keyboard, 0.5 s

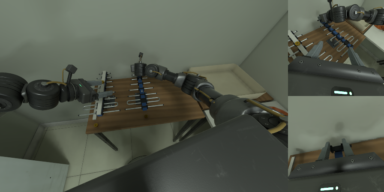R -48 505 675, -12 53 84, 99 0 14, 38. L -187 363 324, 59 53 61, 72 0 -70, 80. Base. Head -21 53. Camera 683, 0 80 60, 100 0 0

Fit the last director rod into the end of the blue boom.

R> f6 x37
